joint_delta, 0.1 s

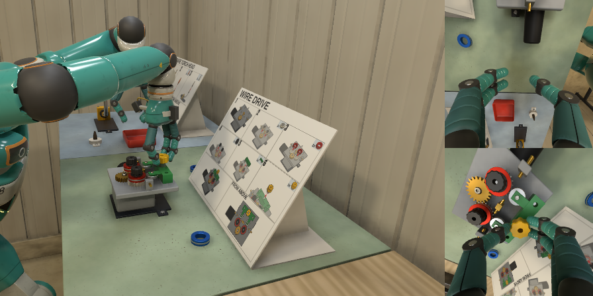R joints 125 28 -74 75 100 -95 5, 503 74 117, 0 0 -100, 33 94 0, 24, tips 0 -20 145, 12 20 146, -12 20 146. L joints 122 89 -69 127 -64 97 -83, 378 234 169, -1 1 -100, -88 -48 1, 35, tips 0 26 145, 12 -25 147, -12 -26 147. Torso joints 392. Base. Camera 740 -747 444, -10 94 -33, 99 12 4

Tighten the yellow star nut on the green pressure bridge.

R504502492499509509778485t500524489i500481493m500482493 L500500500500500499499499t500500500i500500500m500500500 B500500500
